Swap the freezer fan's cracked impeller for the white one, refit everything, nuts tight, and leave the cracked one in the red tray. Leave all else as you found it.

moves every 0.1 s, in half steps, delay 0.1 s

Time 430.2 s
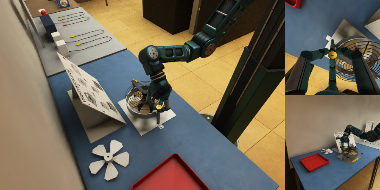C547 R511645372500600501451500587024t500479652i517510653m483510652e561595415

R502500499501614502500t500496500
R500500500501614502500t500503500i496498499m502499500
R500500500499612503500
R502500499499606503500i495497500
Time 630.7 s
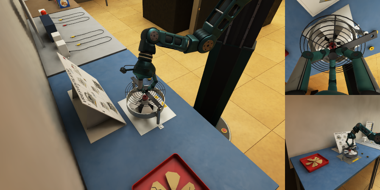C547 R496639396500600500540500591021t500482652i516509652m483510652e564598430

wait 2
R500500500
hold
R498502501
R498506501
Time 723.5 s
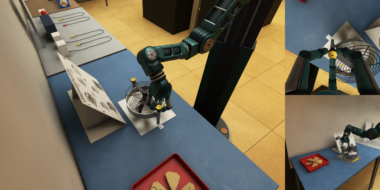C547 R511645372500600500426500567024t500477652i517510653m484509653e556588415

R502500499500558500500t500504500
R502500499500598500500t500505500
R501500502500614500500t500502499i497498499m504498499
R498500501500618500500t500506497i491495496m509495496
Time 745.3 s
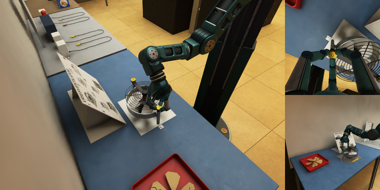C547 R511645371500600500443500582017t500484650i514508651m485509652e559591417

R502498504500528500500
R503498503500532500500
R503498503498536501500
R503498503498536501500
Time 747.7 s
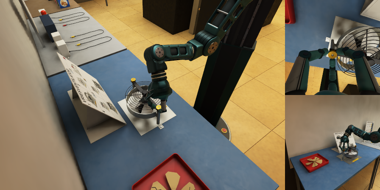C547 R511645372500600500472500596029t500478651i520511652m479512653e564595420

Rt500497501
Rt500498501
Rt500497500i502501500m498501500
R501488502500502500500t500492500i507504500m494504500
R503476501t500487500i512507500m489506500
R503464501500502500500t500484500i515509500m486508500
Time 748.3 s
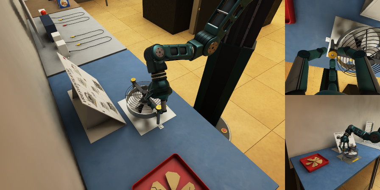C547 R511644372500600500473500596037t500473652i523513652m477514652e564595420

R503456501t500483500i516509500m484509500
R503450503495504504500t500484500i515509500m485509500
R510450507491508509500
R517460514484512514500
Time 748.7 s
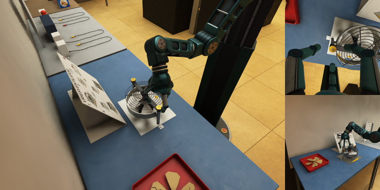C547 R511635372499600499474501597077t500453652i540523652m460523652e564595420

R523472518480516518500
R527480521477518522500
R527480521475520522500
R527480521475520522500
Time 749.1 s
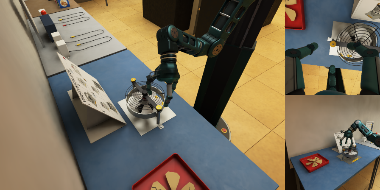C547 R515628375486598486484512598089t500447652i546527652m454526652e574602427

R526482519475520522500
R526482519477518522500
R525482517478516519500
R523484516480516518500
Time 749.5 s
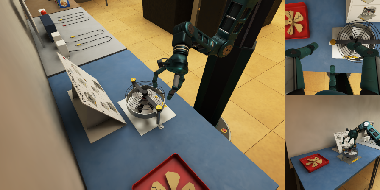C547 R520624379468591472494527596089t500447652i546527652m454526652e591608435

R519486513483514516500
R516490510486512513500
R512492508487510510500
R510494507491506509500
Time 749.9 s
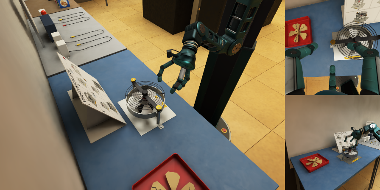C547 R524621381455582465500539592089t500447652i546527652m454526652e604610441

R507496506494504507500
R503498503495504504500
hold
R500500500
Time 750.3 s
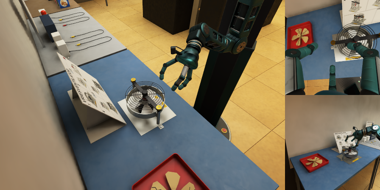C547 R525620382450578463502544590089t500447652i546527652m454526652e610610444

hold
hold
hold
hold
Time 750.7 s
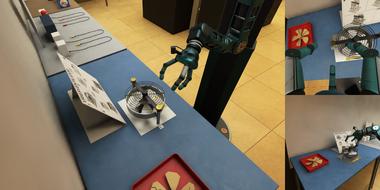C547 R525620382450578462502545589089t500447652i546527652m454526652e610610444

hold
hold
hold
hold
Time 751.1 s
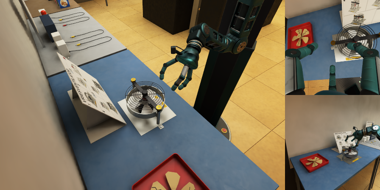C547 R525620382450578462502545589089t500447652i546527652m454526652e610610444

done
